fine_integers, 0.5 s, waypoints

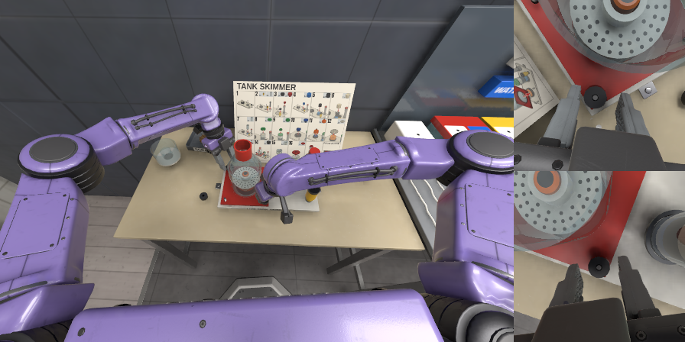R 411 -49 852, 29 13 -95, 42 -91 0, 42. L 558 81 844, -22 -22 -95, -69 72 0, 42. Base. Head -3 54. Camera 124 -4 1382, 59 -3 -81, -5 -100 0
41084,-4897,85180,-29639,-6562,-4799,4185,55784,8083,84355,10564,-26423,1745,4194,0,0,0,-514,9428

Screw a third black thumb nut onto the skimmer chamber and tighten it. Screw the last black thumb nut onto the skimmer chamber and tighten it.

44053,-11270,98516,-28568,-9529,-4540,4185,50423,12376,85306,18077,-22437,2950,4193,-1,0,4,-504,9426
